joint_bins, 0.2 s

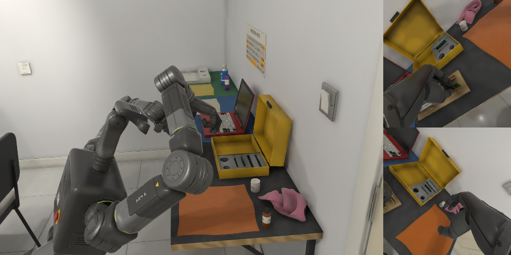R joints 160 27 -75 92 -82 109 -113, 497 -84 248, 0 0 -100, 100 0 0, 52, tips 15 13 124, 24 80 126, 6 80 125, -10 40 66, -21 39 60. L joints 143 51 -83 126 89 -81 57, 494 128 49, 0 0 -100, -93 36 0, 0, tips 15 -40 124, 23 -54 125, 7 -54 125, -9 -40 60, -21 -39 54. Torso joints 38. Base. Camera 140 -999 713, 30 86 -41, 94 -35 -5

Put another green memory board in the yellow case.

128 128 128 128 128 128 128 138 128 128 128 128 128 128 128 128 128 128 128 128 128 128 128 132 122 132 116 133 123 123 0 128 128 128 128 128 128 128 128 128 128 128 127 128 127 127 128 128 128 128
